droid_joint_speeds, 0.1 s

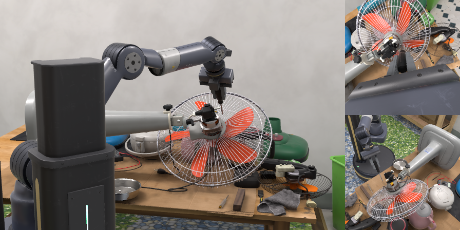R joints 87 51 31 23 65 144, 179 -715 367, 39 -50 -77, -81 -58 -3, 21. Torso joints 321. Camera -1120 416 683, 79 -57 -22, -58 -82 1

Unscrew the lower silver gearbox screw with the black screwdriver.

[-0.03, 0.00, 0.00, 0.02, 0.08, 1.06, 1.00, 0.000]
